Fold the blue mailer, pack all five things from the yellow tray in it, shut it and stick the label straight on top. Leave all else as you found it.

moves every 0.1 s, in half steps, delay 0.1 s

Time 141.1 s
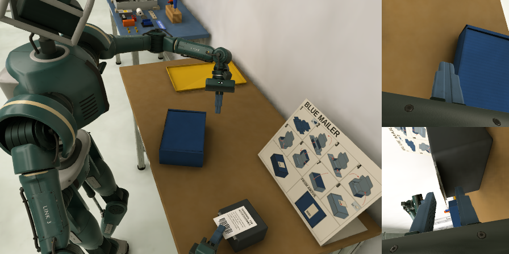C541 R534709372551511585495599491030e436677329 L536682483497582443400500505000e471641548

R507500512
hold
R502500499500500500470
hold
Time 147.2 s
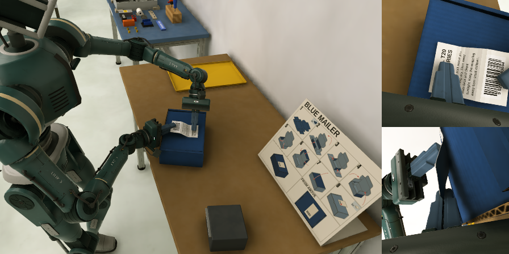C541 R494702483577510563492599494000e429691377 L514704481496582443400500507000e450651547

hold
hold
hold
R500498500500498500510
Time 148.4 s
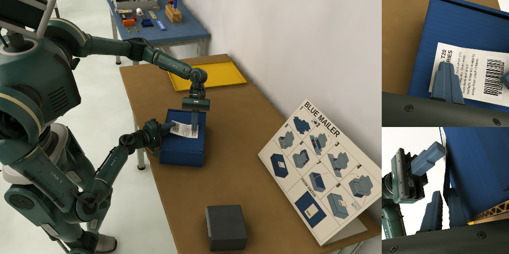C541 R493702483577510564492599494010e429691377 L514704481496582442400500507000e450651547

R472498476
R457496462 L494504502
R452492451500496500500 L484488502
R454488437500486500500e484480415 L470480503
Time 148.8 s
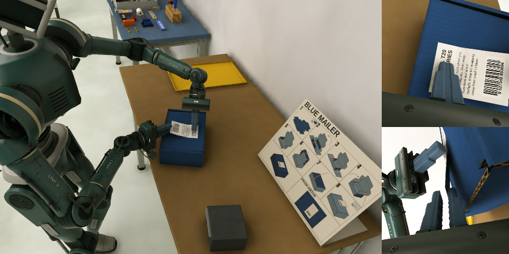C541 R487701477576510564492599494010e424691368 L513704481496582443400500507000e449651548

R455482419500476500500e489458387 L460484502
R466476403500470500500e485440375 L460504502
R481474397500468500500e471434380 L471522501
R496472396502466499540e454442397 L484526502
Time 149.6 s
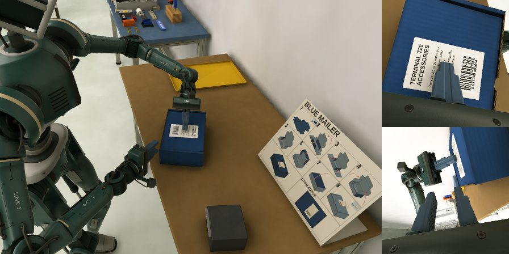C541 R478691438545511589495599490036e406675331 L505705482497582442400501507000e444651554

R504484448502484499500 L474490502
R501492482502494499500 L462482503
L458488504
L462508503
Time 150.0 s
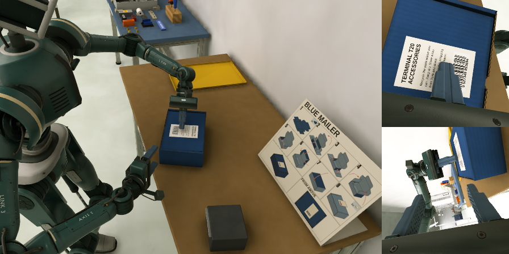C541 R479688428535510593496599490070e403673329 L499702482496582443400500507000e440650558

R503500500 L477524502
L488526501
L496516501
hold
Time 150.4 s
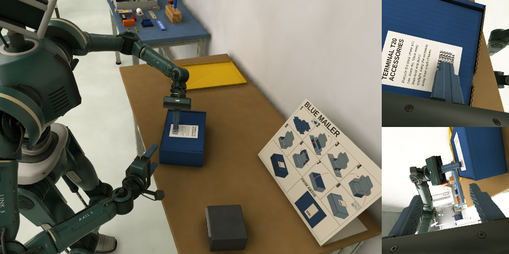C541 R479688428535510593497599490070e403673329 L495705483497582443400501507000e438651560

hold
L496496505500500503540
L498454514497496502540
L501412529494494502540
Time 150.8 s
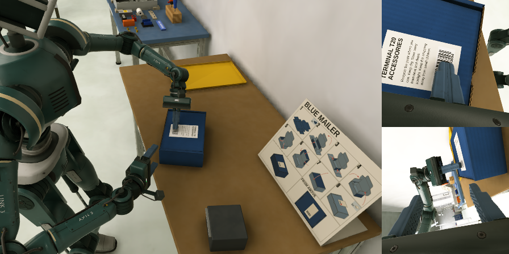C541 R479689428535510593496599491070e403673329 L495702484496581442400500506007e437650561

L505400551494494499540
L505412568493494500540
L507418580493492500540
L505430574493494500535
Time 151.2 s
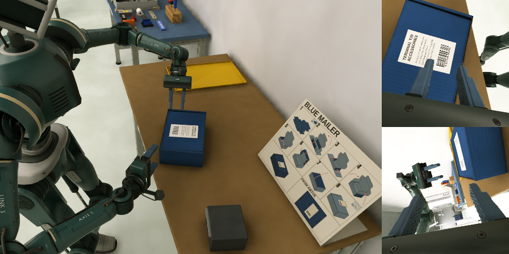C541 R479688428535510593496599490070e403673329 L496682497500578438400500500043e431642568

L504446556496496501500
L503468535
L503486515498498501500
hold
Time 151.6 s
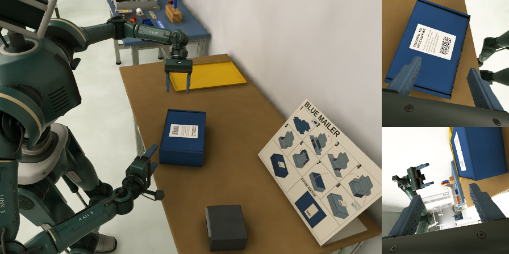C541 R479688428535510593496599490070e403673329 L496674505501577436400500498069e427638571

hold
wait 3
R502502499 L500502497
hold
hold
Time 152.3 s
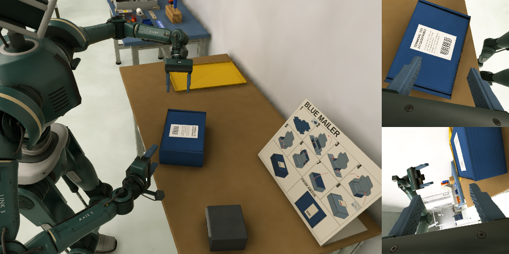C541 R479689428535510593496599490070e403673329 L496675505501577436400500498069e428639571

hold
R517510470477504492490
R537520435454508484500
R550524416441512481500
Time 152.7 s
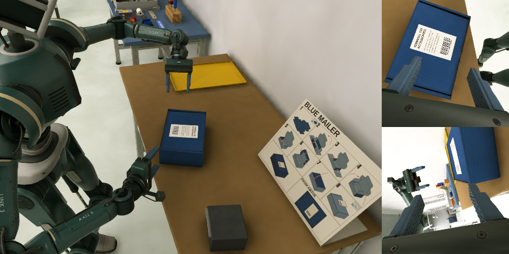C541 R484691420540527588503595470060e406665324 L496675505501577436400500498069e428639571

R550526416441512481500
R547524418443512480500
R545524420443512480500e513448483
R548524420443512480500 Le503490500
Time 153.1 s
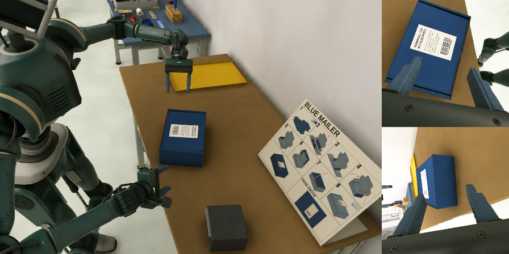C541 R493695405551550570511577438060e411649318 L496675505501577436400500498069e428639571

R548524417443514480500
R550524416443514480500
R551526418441514481500
R555532422440514480500
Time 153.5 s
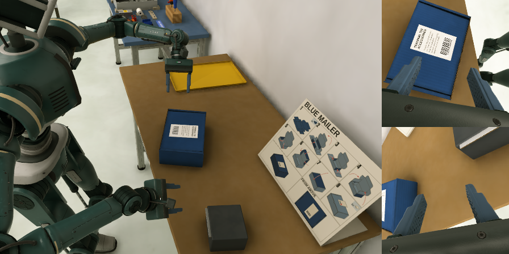C541 R503700388564565541512544411060e412649318 L496674505501576436400500498069e428637571

R554538428443512480500
R543538451455510483500
R531536475469508488500
R523536491477506492500
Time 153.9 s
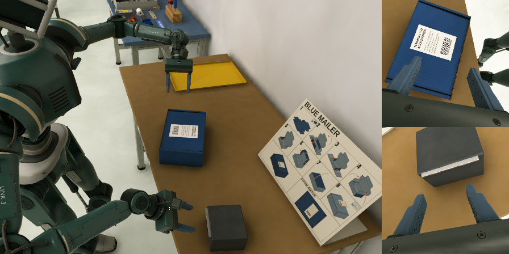C541 R512708377574566515509512401060e415656322 L496675505501577436400500498069e428637571

R525532497480504493500e508554531
R526534498484502495500e487586549
R526542498e473606567
R519540496497502500500e473588562
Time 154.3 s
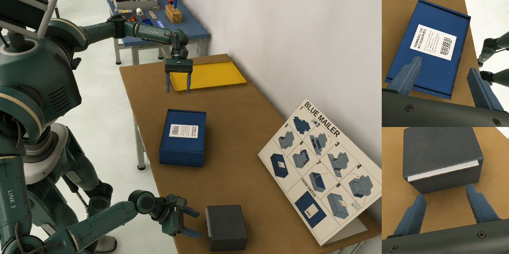C541 R517715377576564506508501400060e414672332 L496674505501577436400500498069e428637571

R510524497e486546535
Re496514511
hold
hold
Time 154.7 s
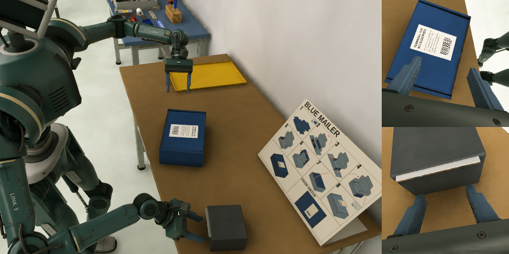C541 R519718376577564505507500400060e412678336 L496675505501577436400500498069e428638571

hold
R516506501
R531510502500498500500
R539508499500492500500
R535502494500484500500
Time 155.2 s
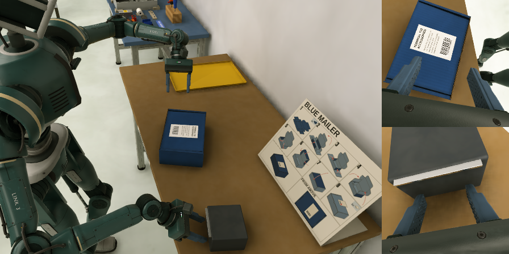C541 R523720376576564506508500400060e416678338 L496675505501577436400500498069e428637571

R539500489500480500500
R542500489500478500500 L504502499
R540500490499478498500
R540500490500478497500
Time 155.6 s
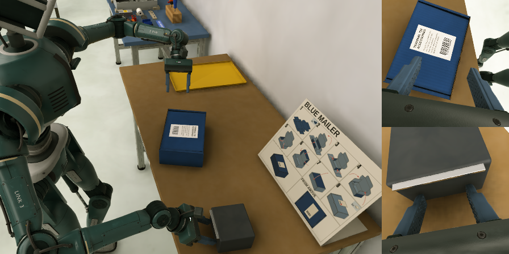C541 R529720374574565517522500402060e421672335 L496674505501577436400500498069e428638571

R540500493502480499500
R541500495500480500500
R540500498499480498500
R535496497500480497500
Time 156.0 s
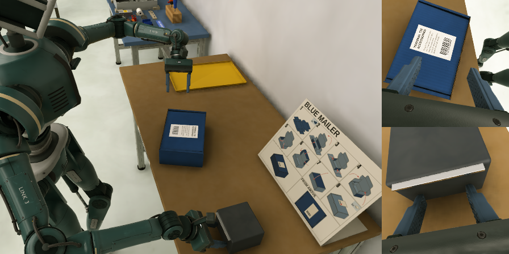C541 R535720373570565528536501407060e428666336 L496674505501577436400500498069e428638571

R495484486500488497500
R454470474500496497521
R431454467e438458436
R433440470
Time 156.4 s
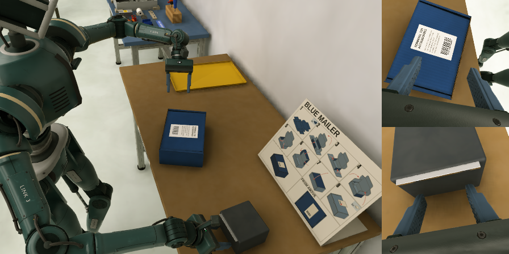C541 R531716369569564533543500410064e423661328 L497675505501576436400500498069e428637571

R442430476
R447426479
R452426478
R459434481
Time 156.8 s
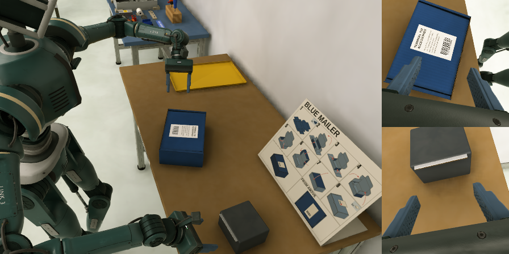C541 R520701364570564533542500409080e412650319 L496675505501576436400500498069e428637571

R474458489
hold
hold
R500500500
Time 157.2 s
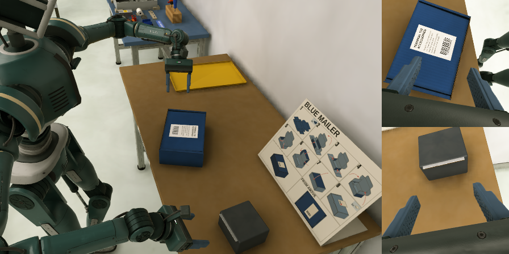C541 R515694362569564533543500410080e409646316 L496675505501577436400500498069e428637571

hold
hold
hold
hold
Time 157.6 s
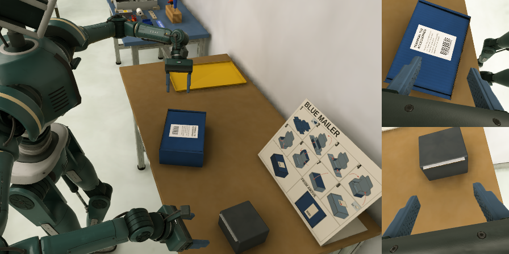C541 R515694362569564533543500410080e409646316 L496675505501577436400500498069e428637571

hold
hold
hold
hold
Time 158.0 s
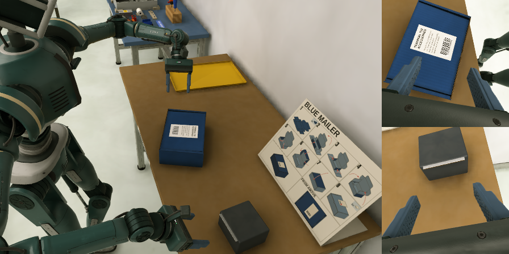C541 R515694362569564533543500410080e409646316 L496674505501577436400500498069e428637571

hold
hold
hold
hold
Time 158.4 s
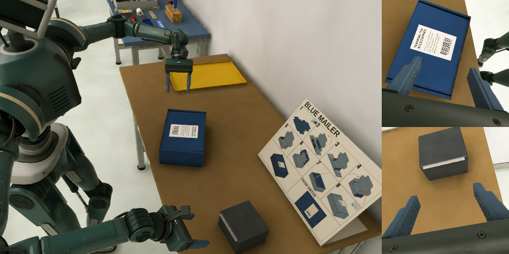C541 R515694362569564533543500410080e409646316 L496675505501577436400500498069e428637571

done
